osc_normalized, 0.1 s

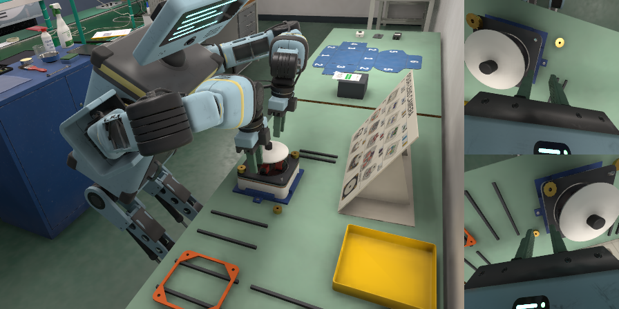R 401 -95 130, 6 6 -100, 7 100 6, 31. L 414 96 132, -7 -5 -100, 4 100 -5, 31. Base. Camera 668 -869 700, -33 77 -55, 93 35 -7

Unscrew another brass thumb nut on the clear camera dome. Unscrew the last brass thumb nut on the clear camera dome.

[-0.095, 0.046, 0.002, 0.029, 0.005, -0.253, 0.43, 0.098, -0.049, 0.002, -0.027, -0.004, -0.265, 0.43, 0.000, 0.000, 0.000]
